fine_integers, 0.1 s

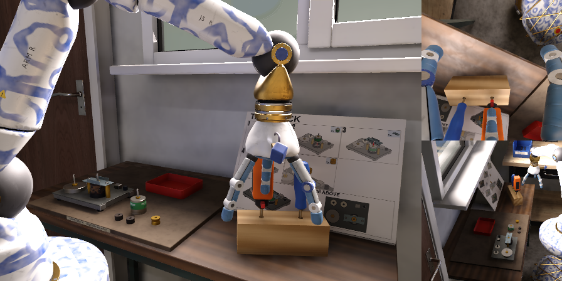R 441 -217 155, -1 1 -100, -30 95 1, 142, tips 0 -82 147, 71 41 147, -71 41 147. Base. Camera 45 -561 377, 60 77 -20, 79 -62 -1
44146,-21674,15526,4717,-31008,-124,14210,0,-8194,14669,7116,4108,14687,-7122,4079,14685,0,0,0

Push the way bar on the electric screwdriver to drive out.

44464,-21275,12095,4691,-31053,-32,14210,0,-8247,14632,7108,4111,14646,-7114,4080,14646,32,-16,1
